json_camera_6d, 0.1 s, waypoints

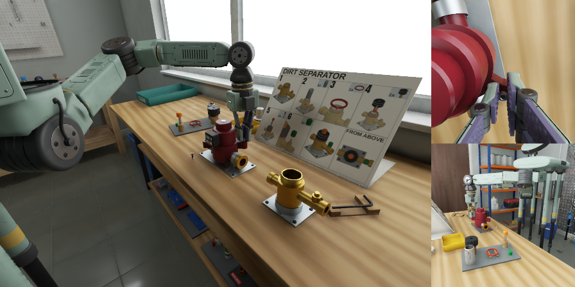R 90 -27 696, 8 89 45, 92 -23 31, 9. Base. Camera 390, -7 -89 -45
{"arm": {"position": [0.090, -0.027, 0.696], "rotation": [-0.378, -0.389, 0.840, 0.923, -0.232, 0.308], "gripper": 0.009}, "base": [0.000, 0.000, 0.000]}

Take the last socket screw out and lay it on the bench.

{"arm": {"position": [0.087, -0.028, 0.693], "rotation": [-0.845, -0.182, 0.503, 0.529, -0.419, 0.738], "gripper": 0.007}, "base": [0.000, 0.000, 0.000]}
